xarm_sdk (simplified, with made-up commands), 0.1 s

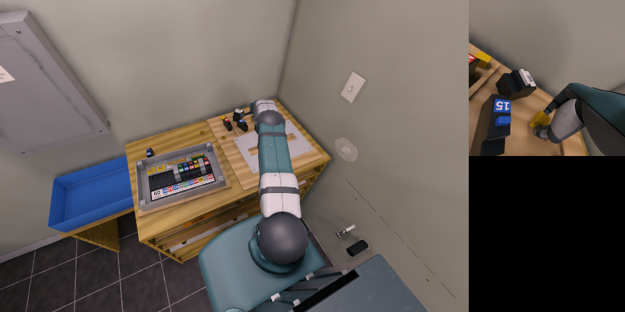R 777 -333 62, 11 -11 -99, 92 -36 14, 12, tips 15 26 125, 15 63 126, 7 44 64. Base. Head -24 54. Camera 7 143 870, 54 -24 -81, -41 -91 0
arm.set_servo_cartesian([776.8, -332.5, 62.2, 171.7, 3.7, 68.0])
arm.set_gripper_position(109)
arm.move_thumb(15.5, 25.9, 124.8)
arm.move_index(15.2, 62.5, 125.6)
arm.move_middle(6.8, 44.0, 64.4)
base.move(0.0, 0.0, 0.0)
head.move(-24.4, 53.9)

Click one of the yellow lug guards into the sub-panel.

arm.set_servo_cartesian([777.1, -332.1, 65.9, 171.8, 3.8, 67.9])
arm.set_gripper_position(0)
arm.move_thumb(16.2, 33.8, 123.4)
arm.move_index(16.2, 55.1, 123.7)
arm.move_middle(6.7, 43.9, 64.2)
base.move(-0.1, 0.0, 0.0)
head.move(-24.3, 53.9)
